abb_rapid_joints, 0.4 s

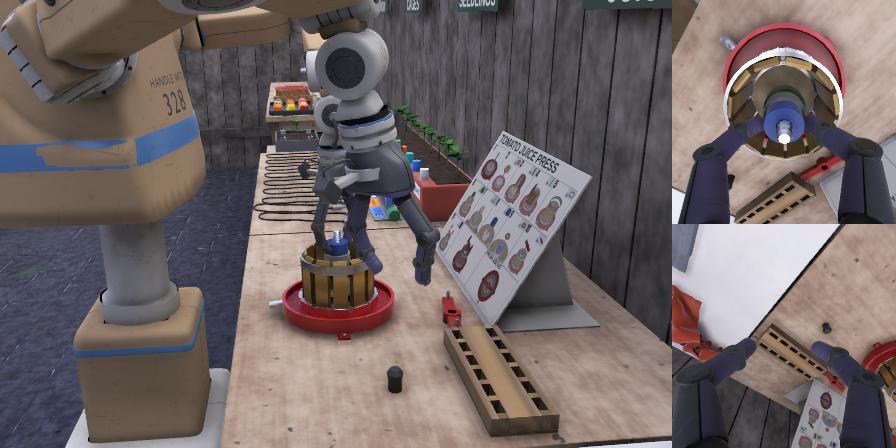R joints 118 52 -115 124 -73 2 33, 375 -321 256, 21 2 -98, -59 80 -11, 56, tips 0 -37 146, 0 36 146. L joints 99 5 -118 101 -62 3 50, 340 100 138, 0 0 -100, 70 71 0, 38, tips 0 28 146, 0 -27 146. Torso joints 592. Base. Camera 252 -998 533, 7 95 -31, 100 -9 -2
T_ROB_R: MoveAbsJ [118.5,52.1,-115.3,123.9,-73.0,1.6,32.7], vmax, fine, tool0;
T_ROB_R: g_MoveTo 56.2;
T_ROB_R: Set_thumb [0.0,-36.6,145.8];
T_ROB_R: Set_index [0.0,36.2,146.4];
T_ROB_L: MoveAbsJ [98.9,4.8,-117.7,101.0,-61.9,3.1,50.3], vmax, fine, tool0;
T_ROB_L: g_MoveTo 37.9;
T_ROB_L: Set_thumb [0.0,27.8,145.7];
T_ROB_L: Set_index [0.0,-26.7,146.4];
Set_torso [592.5];
Set_base [0.0,0.0,0.0];

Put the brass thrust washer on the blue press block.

T_ROB_R: g_MoveTo 56.7;
T_ROB_L: MoveAbsJ [99.5,5.0,-117.3,101.5,-62.2,3.5,50.6], vmax, fine, tool0;
T_ROB_L: g_MoveTo 45.5;
T_ROB_L: Set_thumb [0.0,30.7,145.7];
T_ROB_L: Set_index [0.0,-30.8,146.4];
